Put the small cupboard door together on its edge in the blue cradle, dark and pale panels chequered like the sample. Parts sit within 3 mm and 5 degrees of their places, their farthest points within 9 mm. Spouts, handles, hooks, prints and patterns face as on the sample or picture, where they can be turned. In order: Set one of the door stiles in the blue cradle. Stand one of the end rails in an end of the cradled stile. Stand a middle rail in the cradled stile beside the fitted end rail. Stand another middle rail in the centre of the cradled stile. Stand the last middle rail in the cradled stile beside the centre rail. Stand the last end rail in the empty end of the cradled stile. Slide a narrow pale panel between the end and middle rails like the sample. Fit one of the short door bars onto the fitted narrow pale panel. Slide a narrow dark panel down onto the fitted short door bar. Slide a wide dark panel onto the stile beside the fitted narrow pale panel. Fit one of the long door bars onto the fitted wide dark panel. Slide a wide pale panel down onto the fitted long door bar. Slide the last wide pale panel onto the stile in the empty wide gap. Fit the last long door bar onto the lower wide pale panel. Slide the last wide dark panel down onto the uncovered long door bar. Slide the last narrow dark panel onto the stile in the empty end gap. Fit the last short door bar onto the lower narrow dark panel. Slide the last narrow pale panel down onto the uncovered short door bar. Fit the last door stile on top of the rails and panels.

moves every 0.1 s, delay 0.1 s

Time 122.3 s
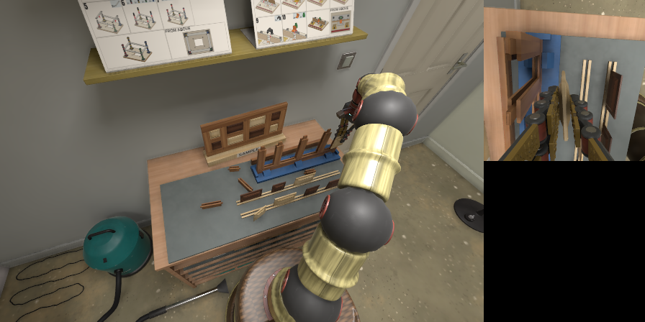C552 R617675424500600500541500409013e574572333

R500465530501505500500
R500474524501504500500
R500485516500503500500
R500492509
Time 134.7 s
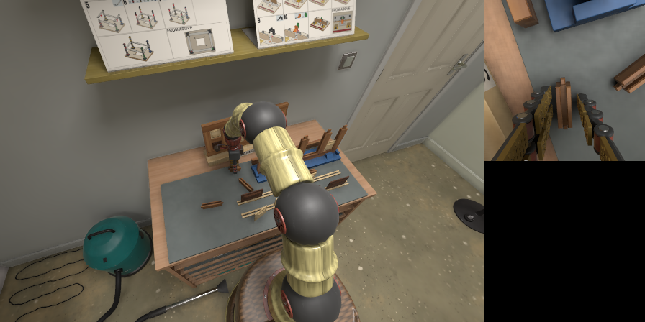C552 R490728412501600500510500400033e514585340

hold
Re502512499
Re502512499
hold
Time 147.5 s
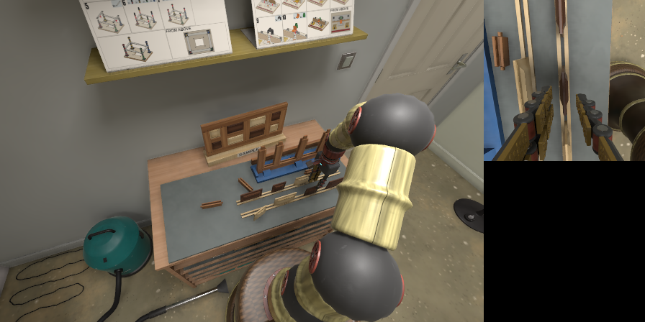C552 R585703376500600500533500405031e559557309

R499503499
R499508499
R499516499
R500520499
R500523498
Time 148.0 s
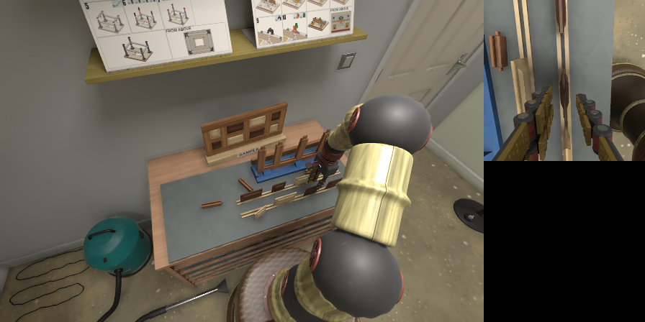C552 R585707376500600500533500405031e559559311

R500522499
R499518498
R499511498
R499504499
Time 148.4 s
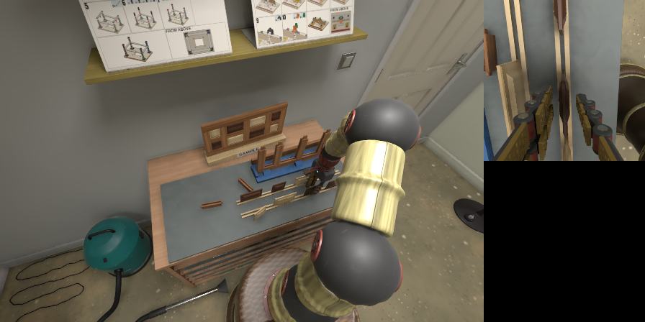C552 R585717375500600500532500405031e561564316

hold
hold
R500498499
R500498499500500500476
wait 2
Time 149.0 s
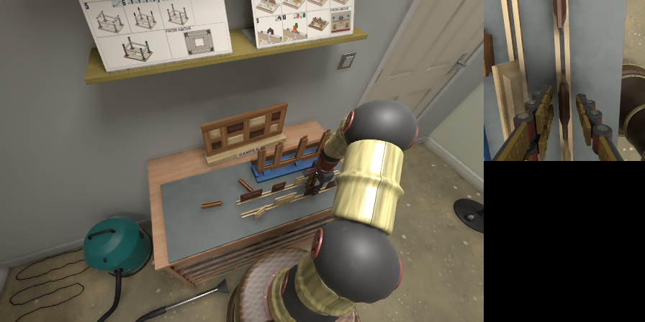C552 R585718376500600500533500405031e562565317

hold
hold
hold
hold
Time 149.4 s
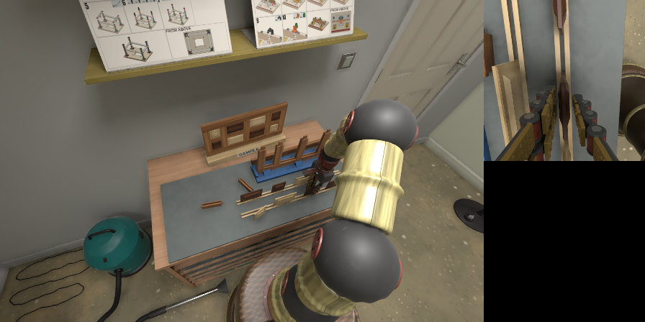C552 R585718376500600500533500405014e562565317

hold
hold
hold
hold
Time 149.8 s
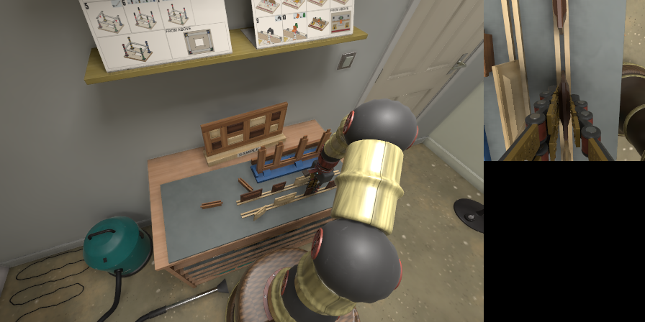C552 R585718376500600500533500405013e562565317

Re496506494
R500496499
R500491500
R502485503
R505477509
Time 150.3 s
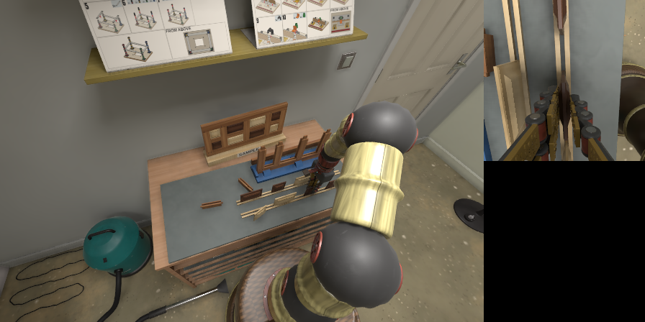C552 R585717376500600500533500405013e561565315

R508470516
R512463524
R516458530
R519456536
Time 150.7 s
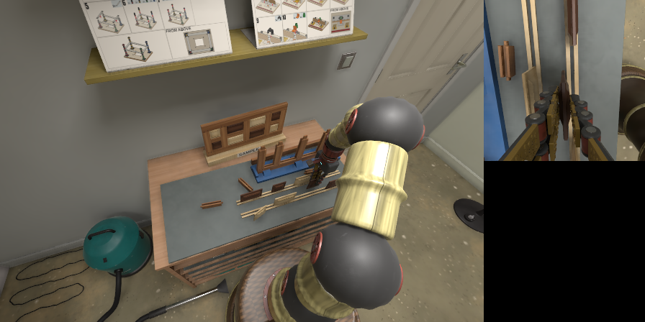C552 R588706383500600500533500405013e561562314

R520457539
R521457541
R522458542
R522458543
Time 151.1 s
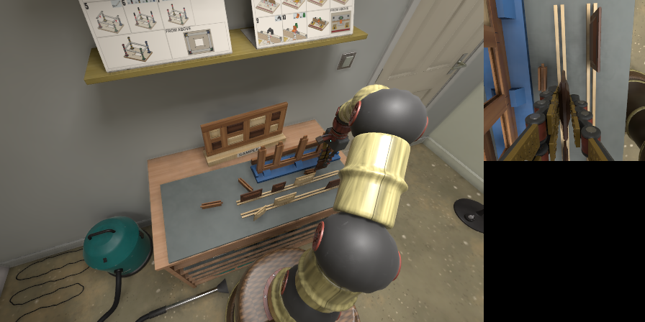C552 R598687401499600500533500406013e564561320

R522459543
R522460543
R523461543
R522465542
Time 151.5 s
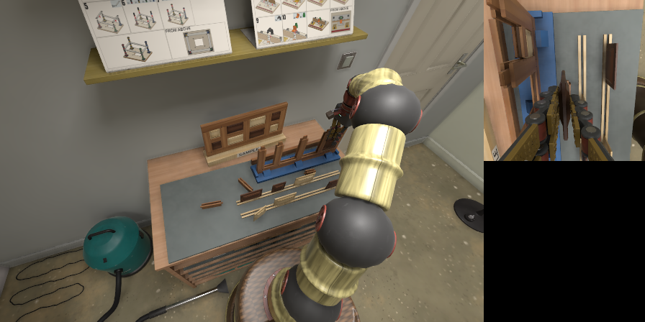C552 R606672417499600499533500406013e568565327

R520471540
R517479533
R513485526
R508491517
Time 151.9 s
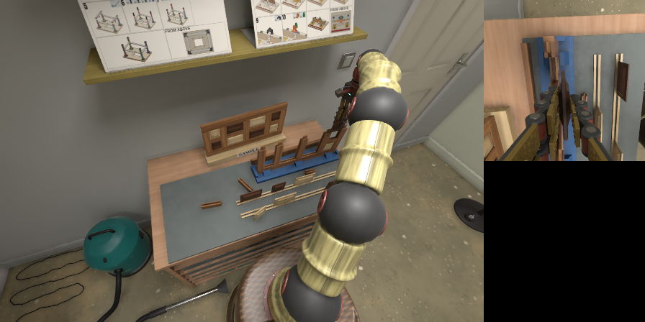C552 R614661434499600499533500406013e573574338

R504495509
R501498503
hold
hold
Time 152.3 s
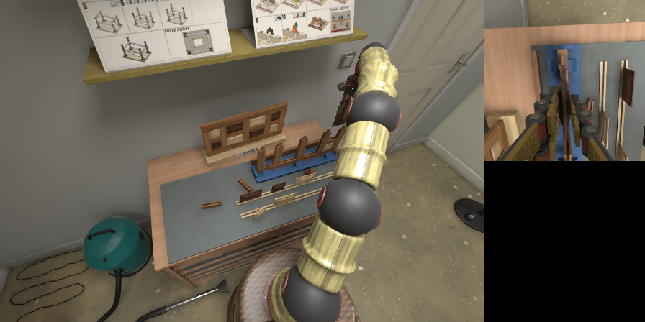C552 R617659439499600500533500406013e575579342

hold
R500500499
R501502499499499500500
R500504498
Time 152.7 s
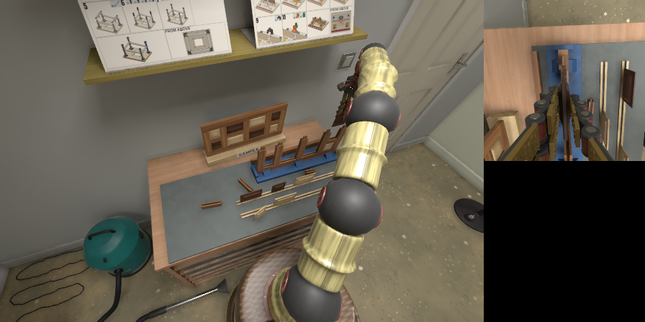C552 R617659440500600500533500406013e575579343

R500505498
R499507498
R499508498
R499510498
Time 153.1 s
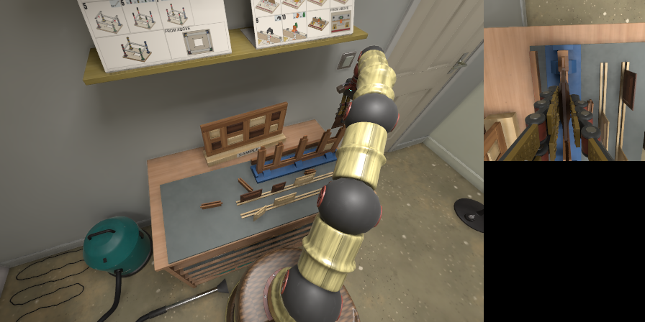C552 R617663439499600499534499406013e576581344

R499510498
R499511498
R499510498
R499505498
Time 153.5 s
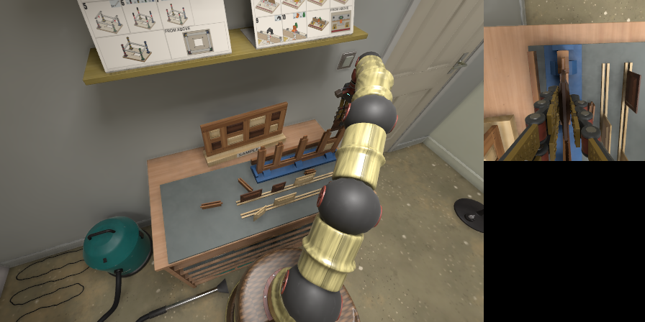C552 R617668439499600499534499406013e576582344

hold
hold
hold
hold
hold
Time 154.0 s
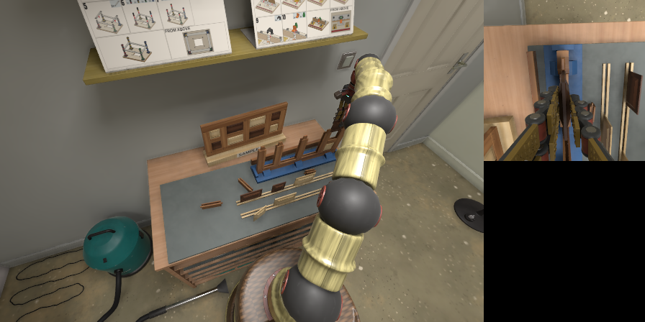C552 R617669439500600499534499406013e576582344

R499502498
R499507498
R499513498
R499517498500501500500
R499520498
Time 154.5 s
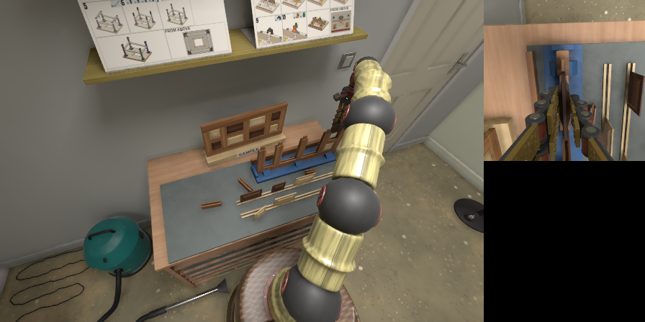C552 R617672439500600499534499406013e576584345

R499520498
R499515498
R500510498
R500506498
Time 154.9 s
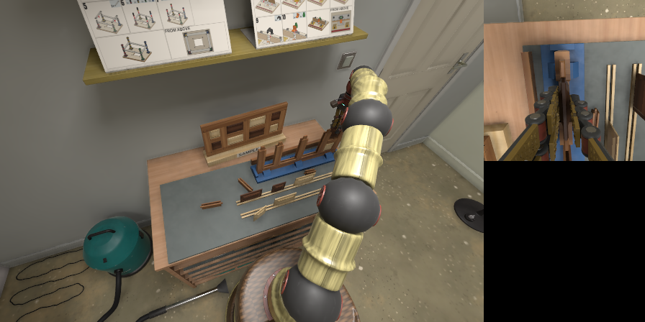C552 R617681439499600499533499406013e576586345

R499506498
R499505498
R499505498
hold
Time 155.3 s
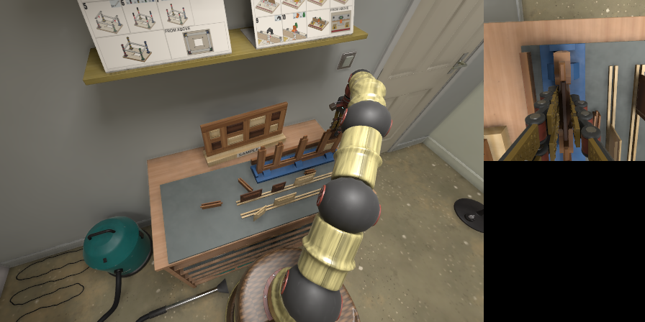C552 R617684439499600499533499406013e577588346

R499501498
hold
hold
R499501498500500500518
Re502512504
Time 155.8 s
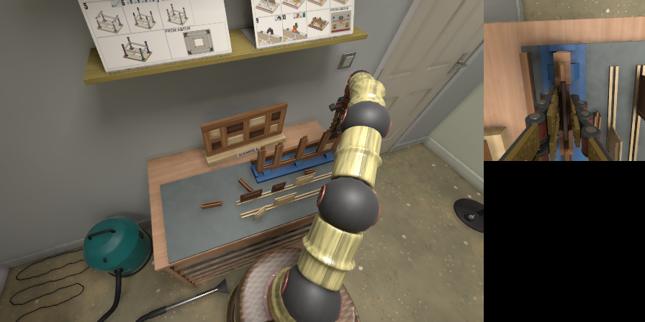C552 R617685440500600499533499406013e577588347

hold
hold
hold
hold
